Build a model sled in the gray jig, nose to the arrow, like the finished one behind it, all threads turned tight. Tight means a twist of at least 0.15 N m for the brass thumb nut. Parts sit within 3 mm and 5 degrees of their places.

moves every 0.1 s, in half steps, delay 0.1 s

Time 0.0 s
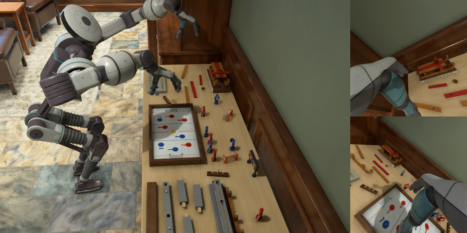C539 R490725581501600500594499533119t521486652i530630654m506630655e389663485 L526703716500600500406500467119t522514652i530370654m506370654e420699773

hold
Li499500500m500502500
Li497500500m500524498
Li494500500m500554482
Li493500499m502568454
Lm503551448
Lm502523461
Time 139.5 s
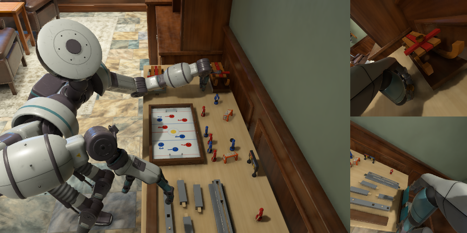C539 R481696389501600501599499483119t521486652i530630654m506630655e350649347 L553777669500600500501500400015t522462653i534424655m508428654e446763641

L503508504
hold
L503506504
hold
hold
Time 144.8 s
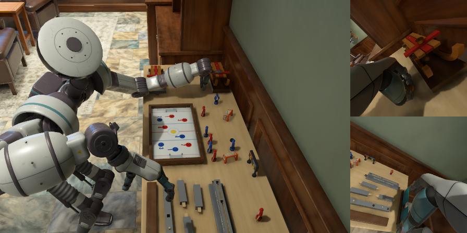C539 R482694391501600500599499483119t521486652i530630654m506630655e351650346 L555776669500600500501500400015t521461653i534424655m508428654e446761641

R499486504e503506493 L500488502e513516466
R498472502e506506489 L502472502e524522435
R500468498e508498489 L502466500e530518422
R500502498e500500500 L500500498
R500492500e491488505 L502496502500500500500
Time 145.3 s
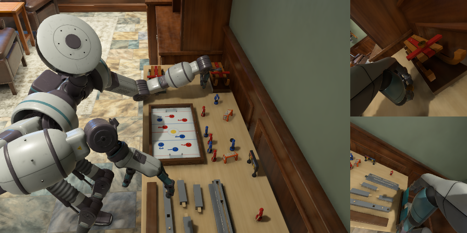C539 R481692391500600500599500483119t521486652i530630654m506630655e353652344 L554773670501600500501500400015t521461653i534424655m508427654e448764636

Re494492503
hold
hold
hold
B494497501
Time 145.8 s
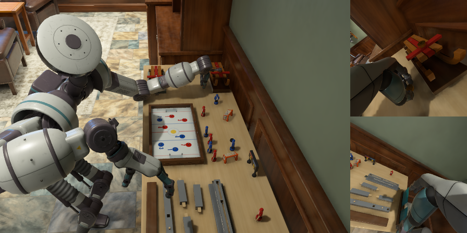C539 R481691391501600500599499483119t521486652i530630654m506630655e352651345 L555773670501600500501500400015t521461653i534424655m508427654e449763636

B483490501
B472483500
B467480499
B473483500
B486492500
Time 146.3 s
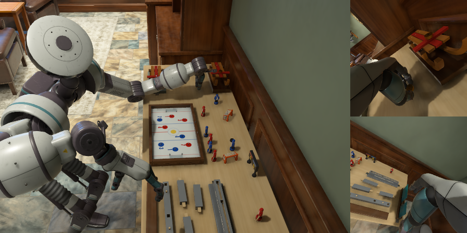C539 R470691387500600500599499483119t521486652i530630654m506630655e341650341 L544773666500600500501500400015t521461653i534424655m508427654e438763631

hold
hold
Lt502488497i498509497
hold
hold
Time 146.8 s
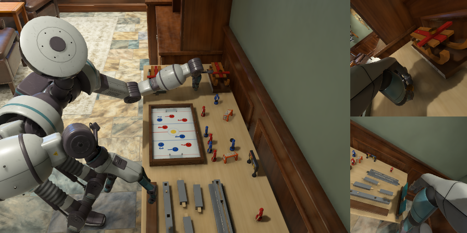C539 R468691386500600500599500484119t521486652i530630654m506630655e337651339 L541774665500600500501500400015t521461653i534424655m508428654e434764630

hold
hold
hold
hold
hold
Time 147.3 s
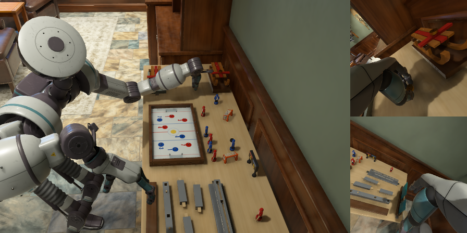C539 R467691386501600500599499483119t521486652i530630654m506630655e337651339 L540773665500600500501500400016t521462653i533424655m508428654e434763630

Le491484522
Le483464545
Le480452556
Le482450555
Le484448551
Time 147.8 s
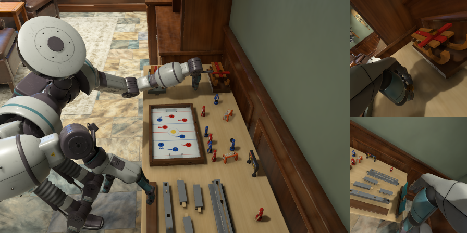C539 R467691386501600500599499483119t521486652i530630654m506630655e337651339 L540773664500600500501500400016t521462653i533424655m508428654e430754641

Le485444549
Le487442547
L500500500e488440542
Le490440538
Le493438535
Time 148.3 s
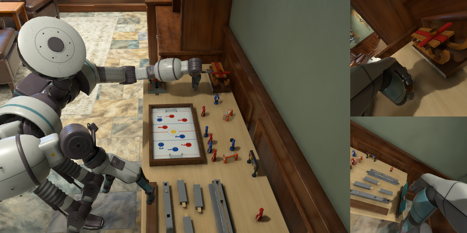C539 R467691386501600500599499483119t521486652i530630654m506630655e337651339 L540773664500600501501501400016t521462653i533424655m508428654e428742650

Le495442531
Le496440529
Le498442525
Le499458516
hold
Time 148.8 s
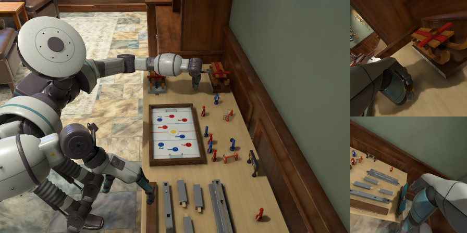C539 R467691386501600500599499483119t521486652i530630654m506630655e337650339 L540773664500600501501501400015t521462653i533424655m508428654e427724659

hold
hold
hold
L498494500
L494476503500498500500e497478509
L487446506500496500500e494460515
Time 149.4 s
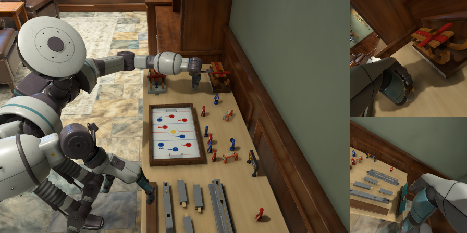C539 R467691386501600500599499483119t521486652i530630654m506630655e337651339 L540772664501600500501500400015t521462653i533424655m508428654e426724659

L477420510500494500500e489440522
L469412511500492500500e484432525
L467416511498492500500m501504498e479434523
L471438511498494502500e482450517
L483466507
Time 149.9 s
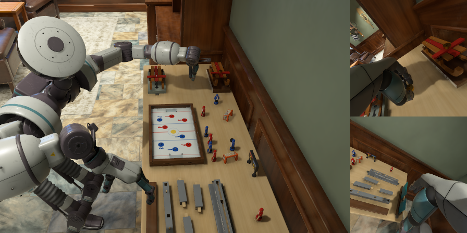C539 R467691386501600500599499483119t521486652i530630654m506630655e337650339 L534753667501600500507500400016t521462653i533424655m508428654e423708665

hold
L500500500
hold
hold
hold
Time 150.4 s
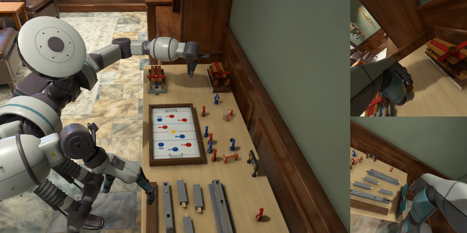C539 R467691386501600500599499483119t521486652i530630654m506630655e337651339 L531749667500600500508500400016t521462653i533424655m509428654e421705666

L496500503500498500500
L491502505
L483502511500496500500
L476502516500494500500
L468502517500492500500
L461502520500490500500
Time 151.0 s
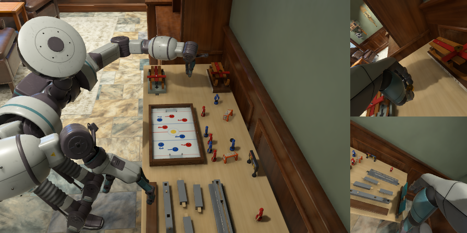C539 R467691386501600500599499483119t521486652i530630654m506630655e337651339 L527749670500600500512500401016t521462653i533424655m509428654e417701668

L455502523500488500500
L449500524500486500500
L445498525500484500500
L441494523500482500500
L438492520498482502500
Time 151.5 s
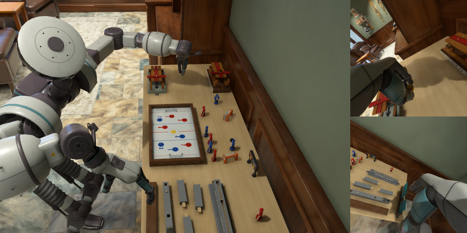C539 R467691386501600500599499483119t521486652i530630654m506630655e337651339 L514750676501600501525500403016t521462653i533424655m509428654e406686672

L438488518498480502500
L440486515498480500500e467416499
L439482512500478500500e469410495
L440478507500478502500e476412490
L444478503498478502500e479414485
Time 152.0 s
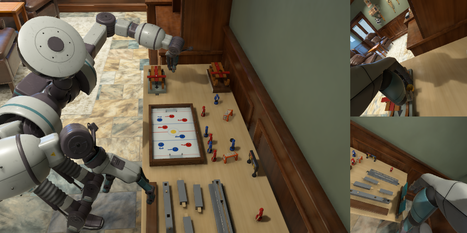C539 R467691386501600500599499483119t521486652i530630654m506630655e337650339 L498747680501600500541500409016t521462653i533424655m509428654e399668672

L447478500498478500500e485414480
L451478498500478500500t502486496i499508497m499503499e488418478
L455476495500478502500e492422475
L458478492498480502500e496428472
L462478492498480502500e498432472
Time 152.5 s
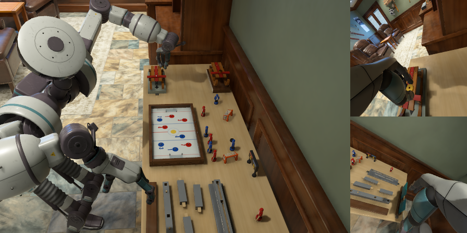C539 R467691386501600500599499483119t521486652i530630654m506630655e337650339 L484741680501600501559500419016t521461653i534424654m509427654e394645667

L466480491498482500500e500440472
L470482490500484500500e500448474
L474484492500484502500e503456477
L483484493498488500500e505464479
L487490494498490500500e503472483
